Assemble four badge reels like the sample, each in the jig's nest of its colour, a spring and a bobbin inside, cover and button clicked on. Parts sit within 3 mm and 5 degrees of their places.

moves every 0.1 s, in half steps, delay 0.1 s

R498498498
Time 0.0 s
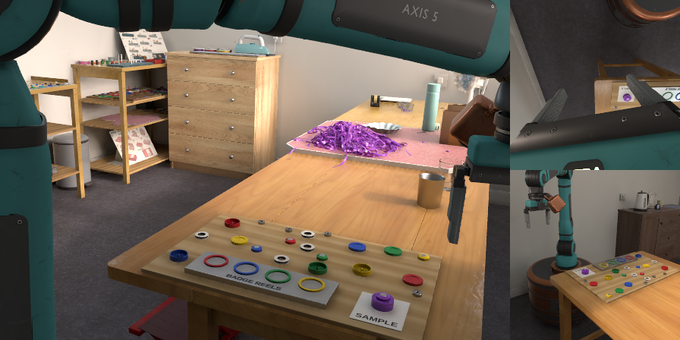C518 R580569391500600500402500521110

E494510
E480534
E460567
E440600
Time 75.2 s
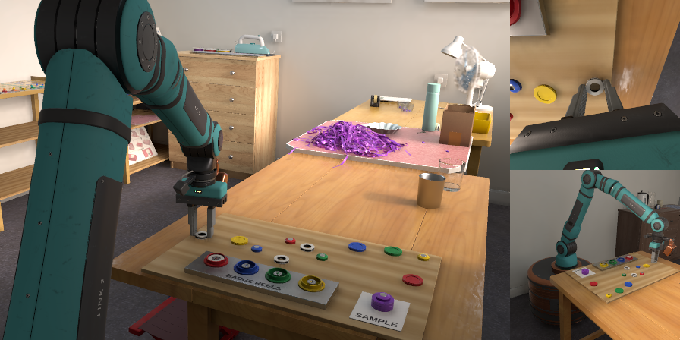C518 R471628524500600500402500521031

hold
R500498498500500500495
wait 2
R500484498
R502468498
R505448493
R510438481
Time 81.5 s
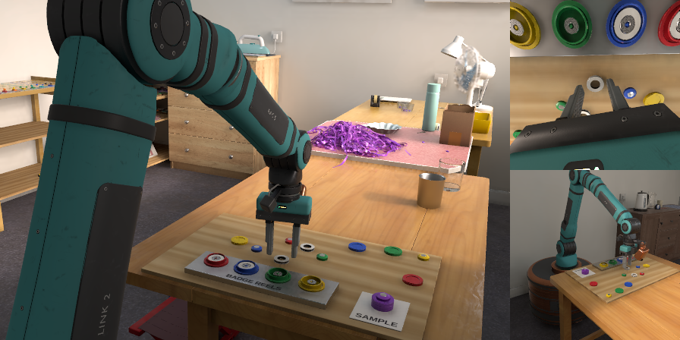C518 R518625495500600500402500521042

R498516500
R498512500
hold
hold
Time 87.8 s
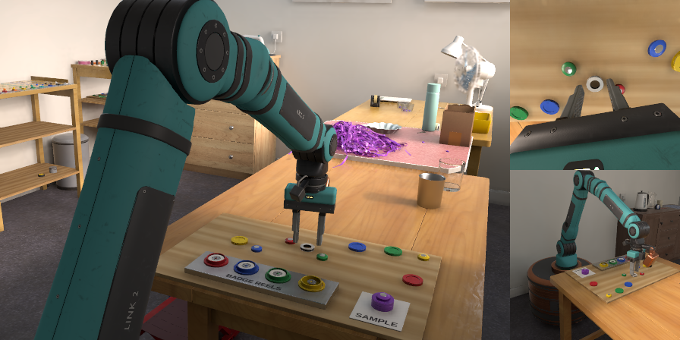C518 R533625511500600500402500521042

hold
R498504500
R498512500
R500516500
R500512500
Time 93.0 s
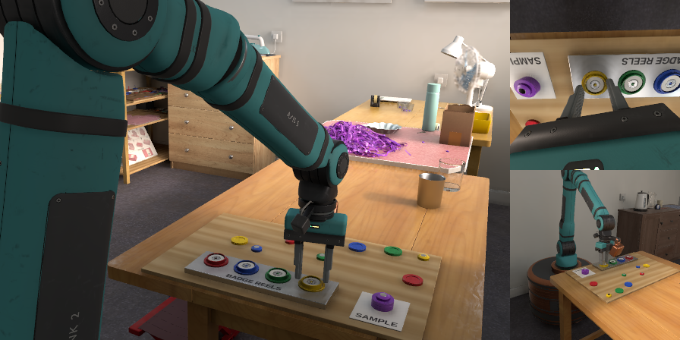C518 R531621465500600500402500521042

R571478515
R597486522500500500507
R616492526
R624496526
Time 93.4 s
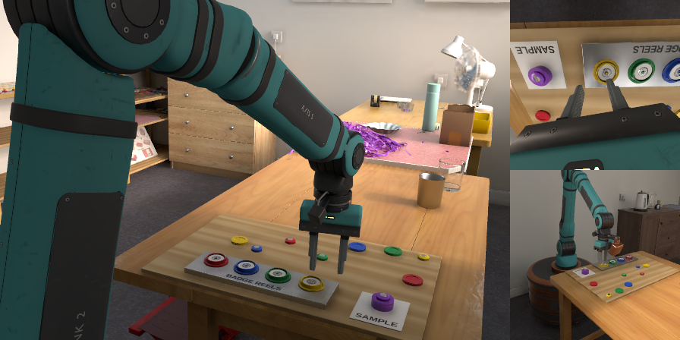C518 R543618467499600500402499521049

R627498528500500498500
R629498527
R627502528
R624508526
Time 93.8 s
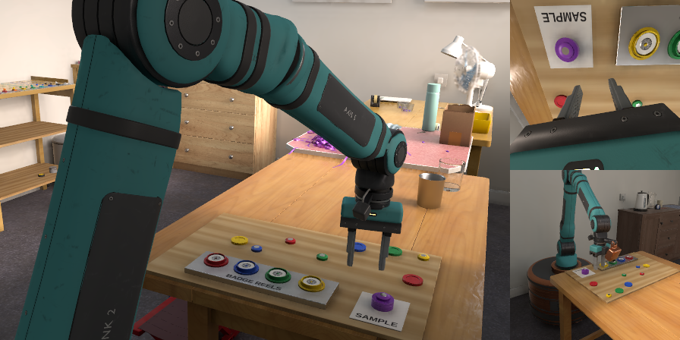C518 R565618473500600500402500521049

R607520524
R590532519
R562534513
R541528508
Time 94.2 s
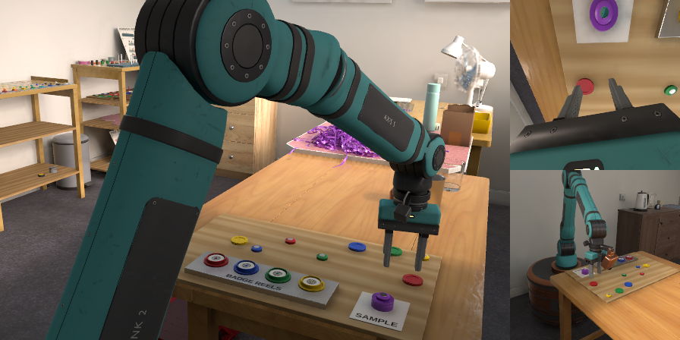C518 R581622476500600500402500521049

R521516504
hold
hold
hold
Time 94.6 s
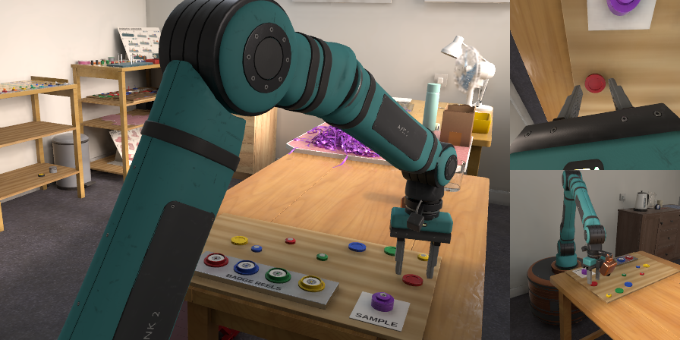C518 R584625477500600500402500521049

hold
R498508498
R498516498
R498518500
R498514500
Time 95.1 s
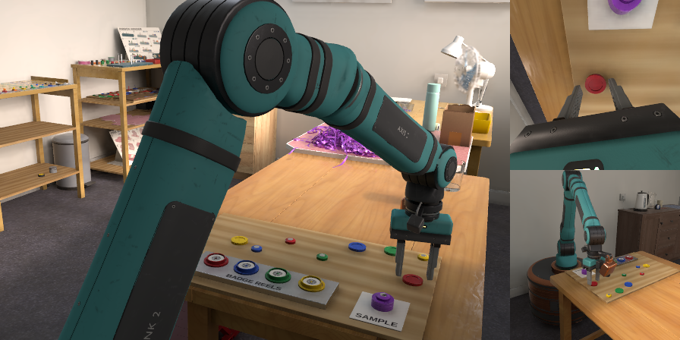C518 R584627477500600500402500521049

hold
R498502498
R498500498
R498498498500500500486
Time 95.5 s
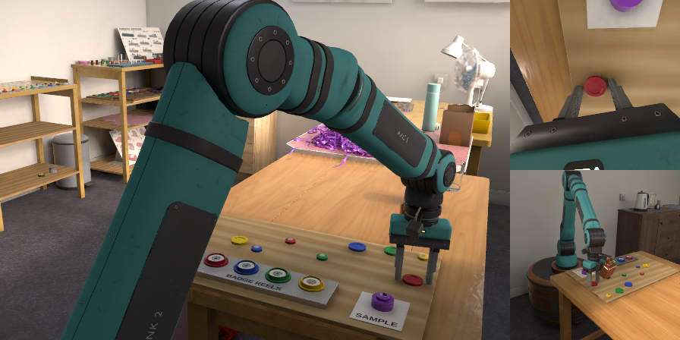C518 R584628477500600500402500521049

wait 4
R500498498500500500494
hold
hold
R498484500
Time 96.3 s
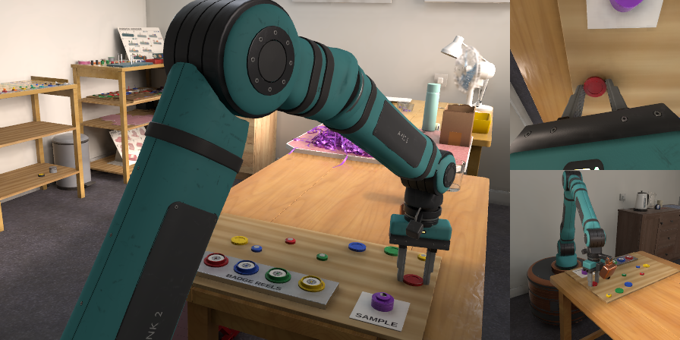C518 R584628477500600500402500521039

R496468501
R492446500
R482434500
R447440503
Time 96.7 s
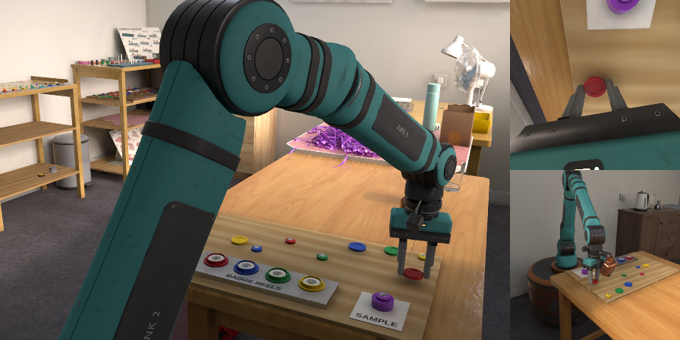C518 R583622477500600500402500521039

R410454507
R379474510
R363486511
R359494512
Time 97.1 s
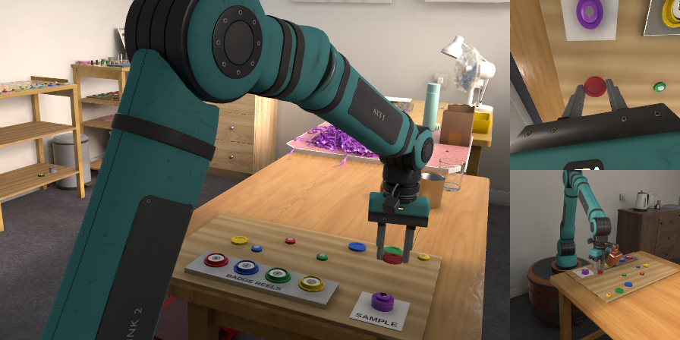C518 R567617478500600500402500521039

R357496513
R357498513
R355498511
R357498511
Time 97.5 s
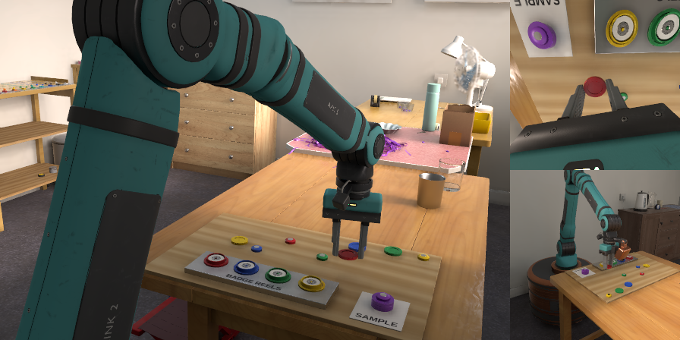C518 R542617481500600500402500521039

R357496510
R357496512
R357498512
R357498512
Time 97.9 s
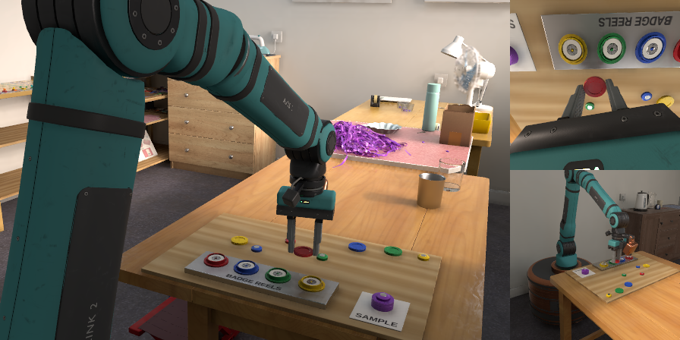C518 R523617483500600500402501521039

R357498512
R357496511
R359496510
R371498509
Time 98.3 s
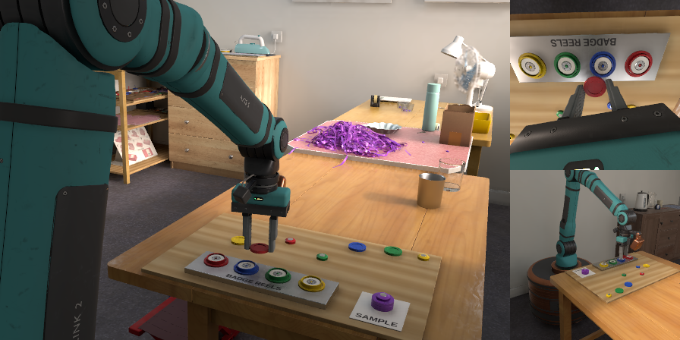C518 R498617485501600500402501521039

R390498510
R416498508
R442498504
R465498501
